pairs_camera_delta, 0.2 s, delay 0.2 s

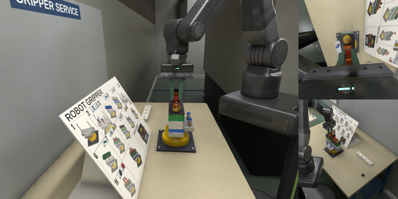R 99 -12 683, 3 95 32, -99 -1 12, 17. Base. Camera 1201, -3 -95 -32

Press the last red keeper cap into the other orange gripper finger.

position x=+1 y=+10 z=+4 grip=-17 | base forward=+0 left=+0 turn_left=+0.0
